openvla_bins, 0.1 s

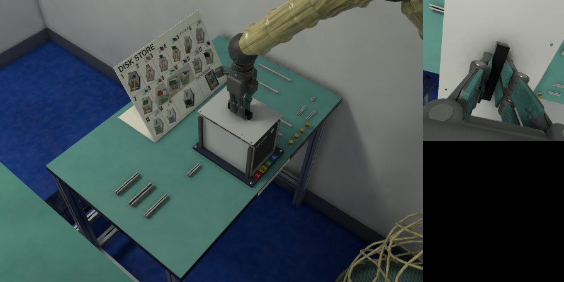R 89 -105 1355, 1 63 78, 64 -60 48, 15. Base. Camera 1187, 0 -64 -77

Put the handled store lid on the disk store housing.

128 128 128 128 128 128 0 128 128 128
